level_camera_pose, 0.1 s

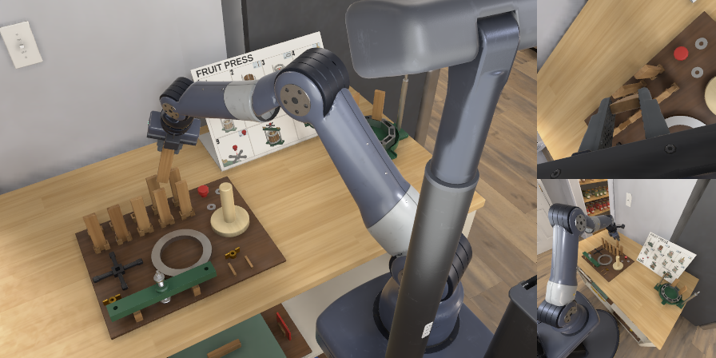R -272 802 980, -32 87 38, 95 32 7, 29. Base. Camera 1041, -3 68 73, 100 4 0
R432701495468587538595532507029 B500500500

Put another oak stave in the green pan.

R446697501474586544594533490018
